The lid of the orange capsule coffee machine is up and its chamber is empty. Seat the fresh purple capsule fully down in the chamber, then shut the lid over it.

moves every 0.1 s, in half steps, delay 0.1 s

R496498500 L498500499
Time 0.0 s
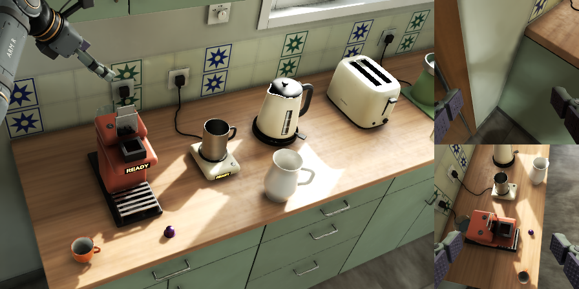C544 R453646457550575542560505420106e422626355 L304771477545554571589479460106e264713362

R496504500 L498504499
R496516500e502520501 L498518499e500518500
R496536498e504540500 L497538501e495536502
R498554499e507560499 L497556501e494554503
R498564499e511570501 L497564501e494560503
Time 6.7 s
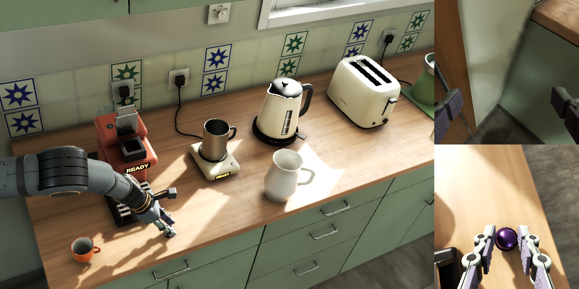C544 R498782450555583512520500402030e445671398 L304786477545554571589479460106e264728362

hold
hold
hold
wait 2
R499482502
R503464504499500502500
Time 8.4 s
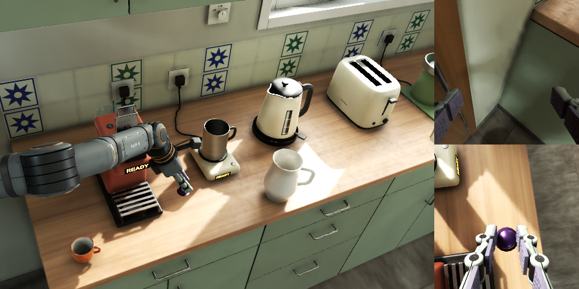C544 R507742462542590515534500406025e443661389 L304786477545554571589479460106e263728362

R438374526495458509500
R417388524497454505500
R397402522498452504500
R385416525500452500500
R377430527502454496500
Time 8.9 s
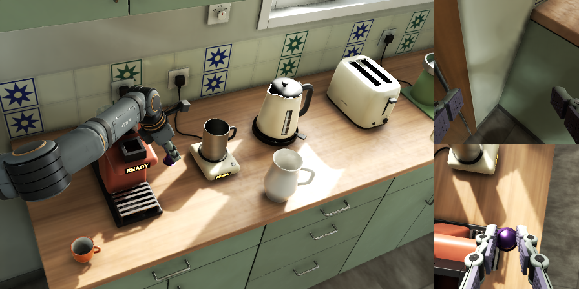C544 R493719467532592524560500420025e440654383 L304786477545554571589479460106e263728362

R378444530505458496500
R389462529505464496500
R408478528505468496500
R432498521504476497500
R456510515503482499500
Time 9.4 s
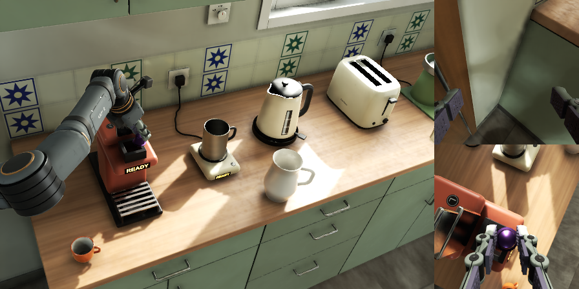C544 R472710473527590533579499438025e439654375 L304786477545554571589479460106e264728362

R476512507
hold
hold
hold
R496498500
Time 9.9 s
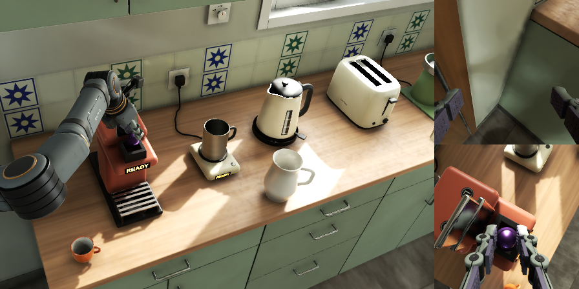C544 R468712475525590536582500443025e439656374 L304786477545554571589479460106e264728362

hold
hold
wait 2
R499506497
R499516497
R498526499
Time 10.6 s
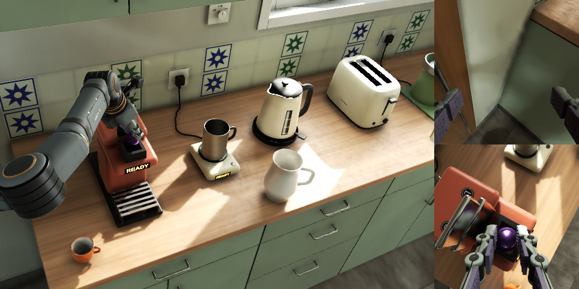C544 R468712475525590536582500443025e439656375 L304786477545554571589479460106e264728362

R498530499
R498528499
R496526498
R496518498
R495512497500500500504
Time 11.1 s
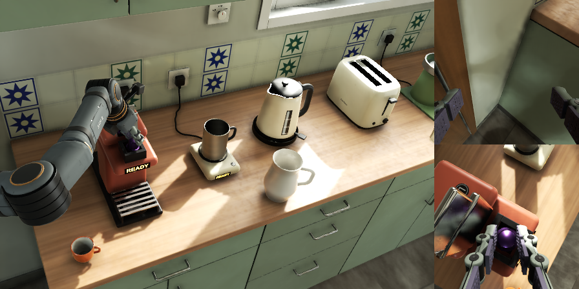C544 R469718475525590536582500443025e441660374 L304786477545554571589479460106e264728362

R496504498
hold
hold
hold
hold
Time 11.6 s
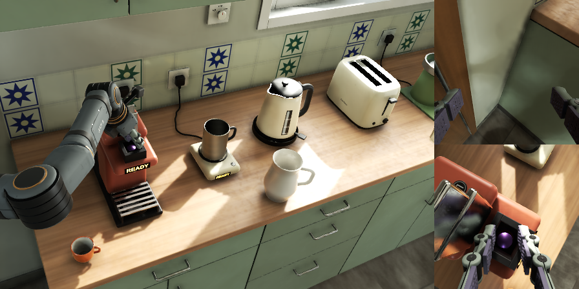C544 R469719475525590536582500443030e442662374 L304786477545554571589479460106e264728362

R496482498501500498479
R495464497
R494432494504498497500
R492406494507496495500
R490386497513492493500
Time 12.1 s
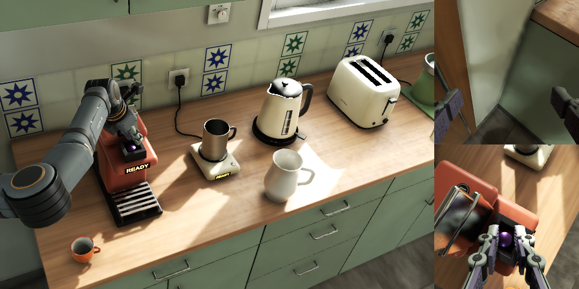C544 R468715475525590536582500443014e441661374 L304786477545554571589479460106e264728362

R488380505517490489500
R481390524520488488500
R470408543521488486500
R456434570520488488500
R447460587519490490500
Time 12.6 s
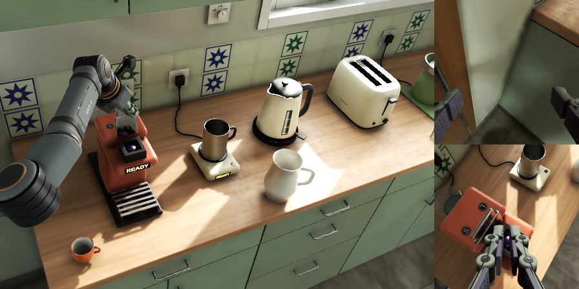C544 R466694477529583547586500448007e437653370 L304786477545554571589479460106e264728362

R448490588515492492500
R456514578512494495500
R468528556
R480534533
R490524515
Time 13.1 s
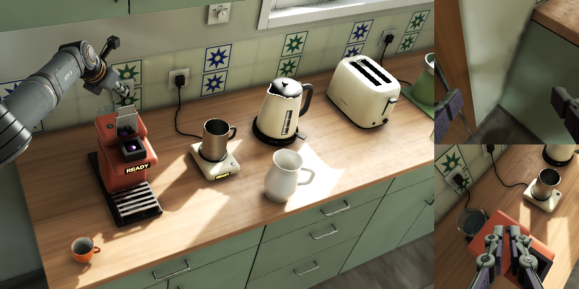C544 R457692492531577556588499452007e426633382 L303787478545554571589479460106e264728362

hold
hold
hold
hold
hold
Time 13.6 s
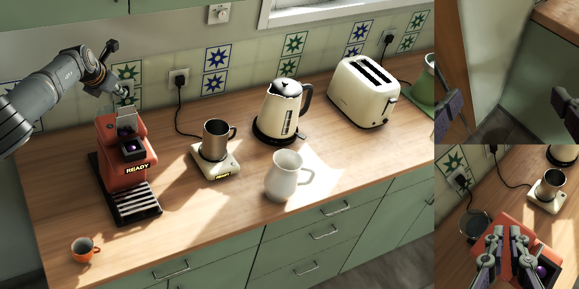C544 R457695494530577557588500453007e425632384 L304786477545554571589479460106e264728362

hold
R505500482501502498500
R512502465501508498500
R521504448500518500500
R529504438500528500500
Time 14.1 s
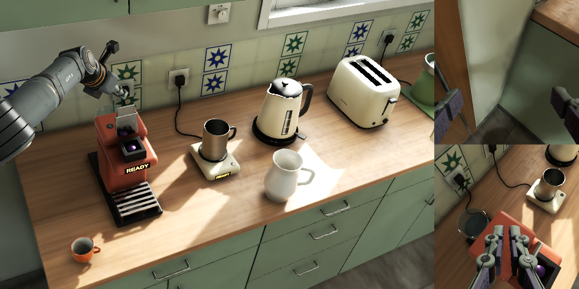C544 R457695493531577557588500452007e427635382 L304787478545554571589479460106e264728362

R529504436500538500500
R529506438498546499500
R526506443499550497500
R522508446499552497500
R521512448500552500500
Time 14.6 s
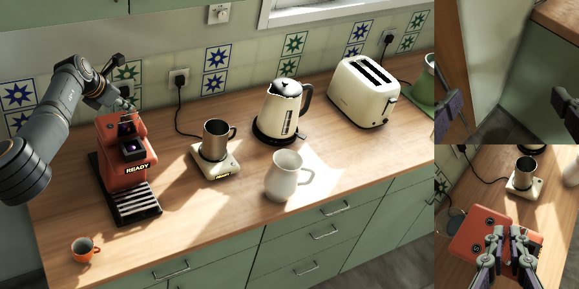C544 R463697481543577548574500432007e434646373 L304786477545554571589479460106e264728362

R521516448500552500500
R522522450500552500500
R521530452498552499500
R519540456498550499500
R517548459498546499500
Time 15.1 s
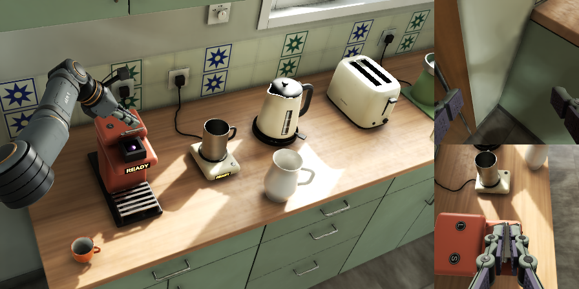C544 R468701471557576530546501411007e435647374 L304786477545554571589479460106e264728362

R515558463500538500500
R513562466500530500500
R509556475
R504546484
R500532491
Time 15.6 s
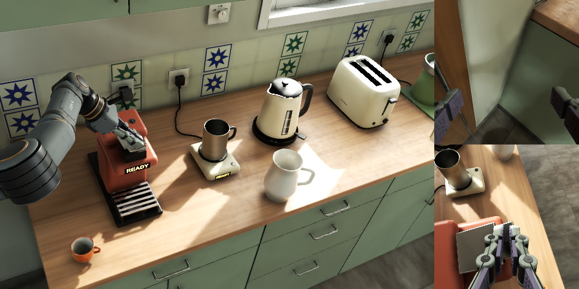C544 R472712465563577515522501402007e438651377 L304786477545554571589479460106e264728362

R498522495
R496514498
R498512499
R498516499
R498520499
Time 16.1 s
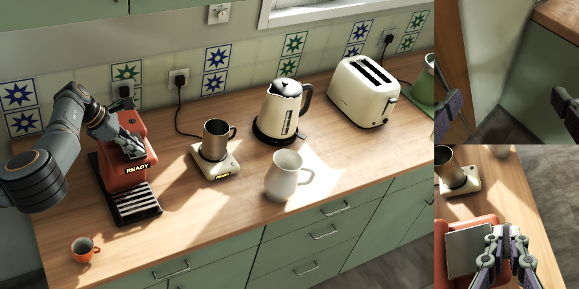C544 R472717464564576514521500402007e440655377 L304786477545554571589479460106e264728362

R500524500
R500526500
hold
hold
R502526501
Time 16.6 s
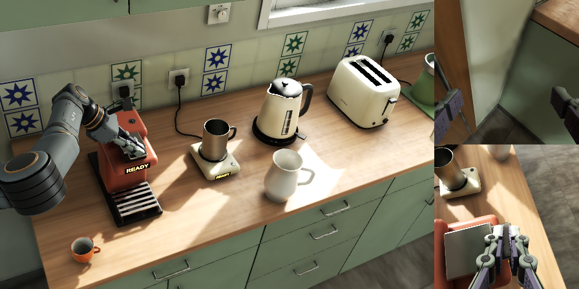C544 R472717463565575514521501402007e440657377 L303786477545554571589479460106e264728362

hold
hold
R502532501
R504538502
R504540502
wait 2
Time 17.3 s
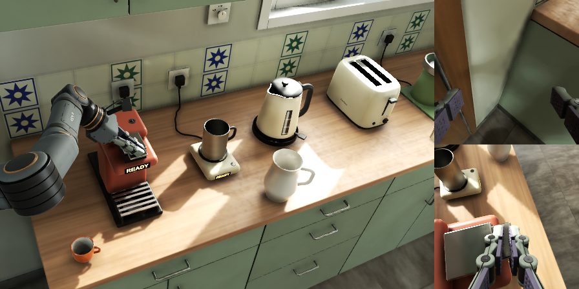C544 R472717463566574515521501402007e440657377 L303786477545554571589479460106e264728362

hold
R505542503
R505544503
hold
hold
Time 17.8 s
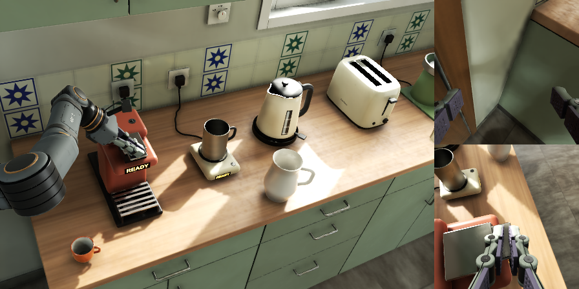C544 R472718463566574515521501402007e440657377 L303786477545554571589479460106e264728362

hold
hold
R505526503
R502506501495500509540
R496472500495500509540 L507500504
R483434498496500507540
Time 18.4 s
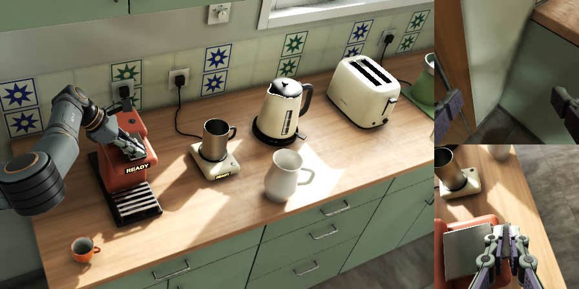C544 R472718463565575514521501402007e440657377 L303786477545554571589479460106e264728362

R465404493498500504540
R446392487500500500540
R442410485500500500540
R455436487500500500540
R474466493499500502540
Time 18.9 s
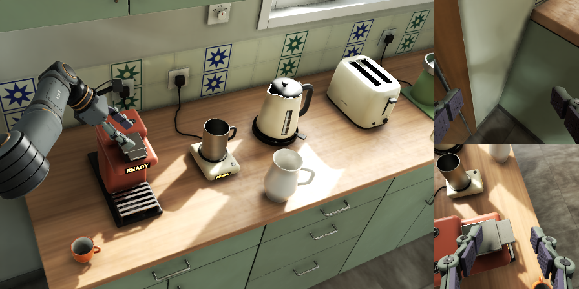C544 R465701462564576513521500402070e433644375 L303786477545554571589479460106e264728362

R489488499500500500529
R497496501
hold
R496498498500500500500
hold
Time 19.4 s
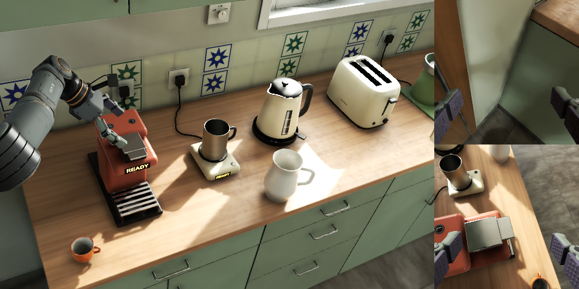C544 R464699462563576513521500402106e430639375 L304786477545554571589479460106e264728362

hold
hold
hold
hold
hold
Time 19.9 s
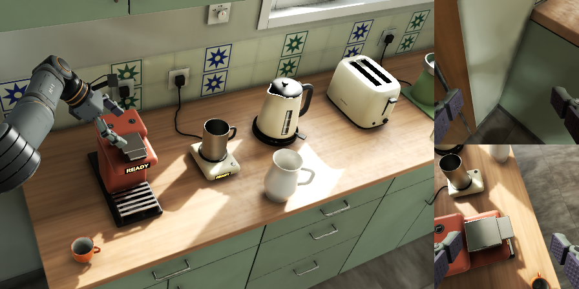C544 R464699462563576513521500402106e430640375 L304786477545554571589479460106e264728362

R494498499
hold
hold
hold
hold
hold
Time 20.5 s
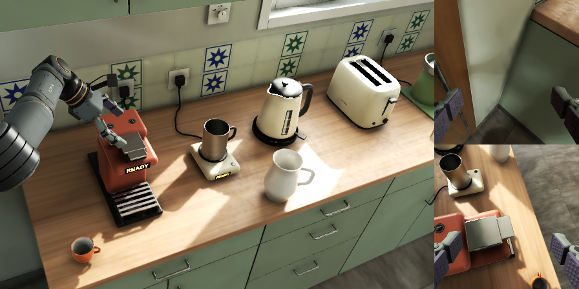C544 R463699462563576513521500402106e430639375 L304786477545554571589479460106e264728362

hold
hold
hold
hold
hold
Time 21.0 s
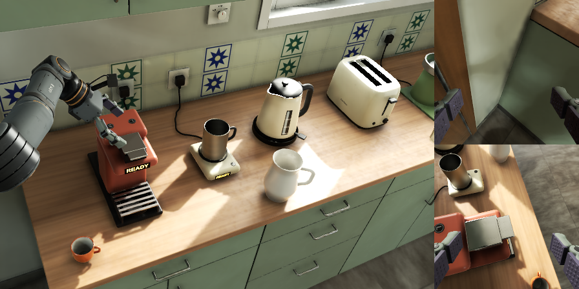C544 R463699462563576513521500402106e430639375 L304786477545554571589479460106e264728362

done
